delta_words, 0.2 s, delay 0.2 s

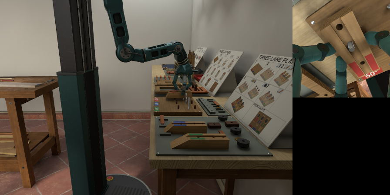R 194 268 1096, -9 99 -7, -88 -11 -46, 36, tips 0 -16 148, 41 23 153, -14 8 150. Base. Camera 321, 0 26 96, 100 1 0

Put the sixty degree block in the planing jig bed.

R down 10 close 15t500506497i471483491m516491489 B500500500
